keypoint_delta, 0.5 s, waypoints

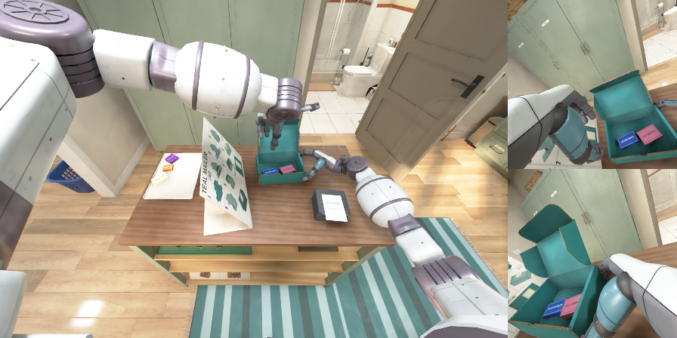R 229 661 631, -86 50 -7, -8 1 100, 119, tips 21 -21 146, 30 143 146, 6 141 148. L 58 438 566, 0 100 4, 36 3 -93, 54, tips 21 -21 153, 30 -95 155, 6 -96 155. Base. Head 0 47. Camera 1547, 0 73 68, 100 0 0

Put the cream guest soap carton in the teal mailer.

R500499500500501500500501500t500509503i500495502m499496501 L323411502509499509490500489t500500500 B500500500
